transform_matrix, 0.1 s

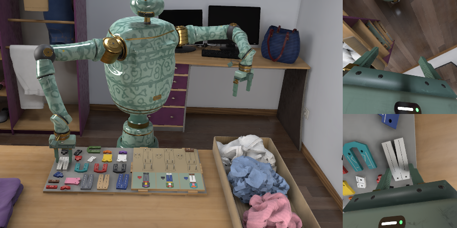R 148 -577 27, -1 0 -100, -64 -77 1, 47. L 456 326 239, 0 0 -100, 0 100 0, 110. Base. Camera 1563 -1374 1042, -62 65 -43, 71 71 6
right matrix: 0.767 -0.641 -0.009 0.148 -0.641 -0.767 0.000 -0.577 -0.007 0.005 -1.000 0.027; gripper: 0.047
left matrix: -1.000 -0.001 0.000 0.456 -0.001 1.000 0.000 0.326 0.000 0.000 -1.000 0.239; gripper: 0.110
base: 0.000 0.000 0.000

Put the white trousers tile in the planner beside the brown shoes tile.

right matrix: 0.767 -0.641 -0.008 0.149 -0.641 -0.767 -0.001 -0.578 -0.006 0.006 -1.000 0.026; gripper: 0.042
left matrix: -1.000 -0.001 0.000 0.456 -0.001 1.000 -0.001 0.327 0.000 -0.001 -1.000 0.239
